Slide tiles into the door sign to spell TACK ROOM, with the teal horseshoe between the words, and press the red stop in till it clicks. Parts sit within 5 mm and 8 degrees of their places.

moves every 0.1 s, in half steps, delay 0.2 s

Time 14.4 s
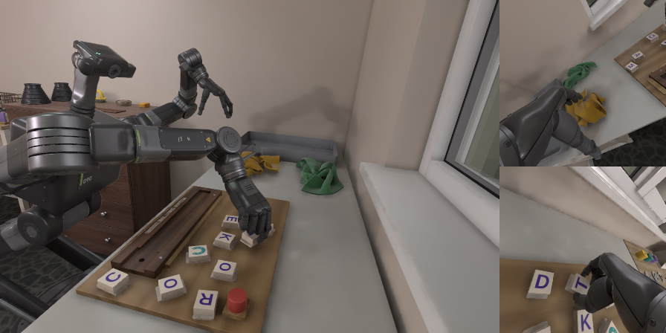C520 R505585377500600501566500424017t515524624i516569625m506543568r490540560l479539554e422527350 L468540508500600500402500519096t515512623i521394624m504394625r487393622l472396602e424542569

R396494465501552502500t502516496i501483495m500500497
R393498463498552501500m500501498r499501499e462484468
R391500464499550503500i502484496r499501499l500501499e460484469
R391498464501550502500t502518495i502482495m500501499e460490467
R391500464501552502500t502521494i502480494r500501499l500501499e459496465
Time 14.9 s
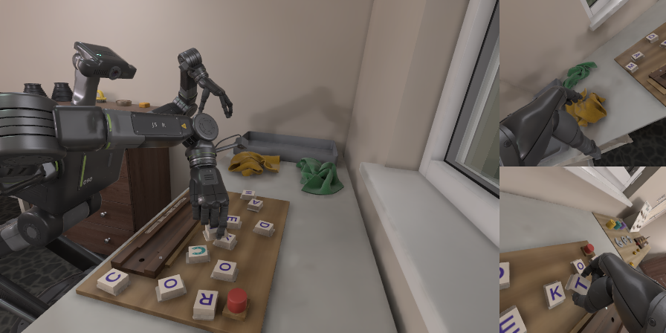C520 R481581369501600500529500404018t515524624i516569625m506544563r490541557l479540552e412522341 L468540508500600500402500519096t515512623i521394624m504394625r487393622l472396602e424542569

R396502465501552502500i502479493r500501499e458496468
R398508466501548502500t502522494i503478493r500502499e454486475
R410516470501542502500e460488480
R439524482499528503500i504479494
R467530490499514503500t502521494i503479494
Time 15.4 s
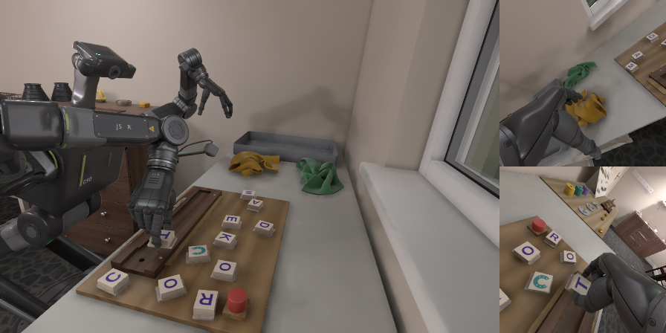C520 R455582360501600500486501401018t515524624i515569625m506545563r490543556l478541551e400520333 L468540508500600500402500519096t515512623i521394624m504394625r487393622l472396602e424542569

R490522495501506502500
hold
R498498501501500502500
hold
Rt501520495i503480494
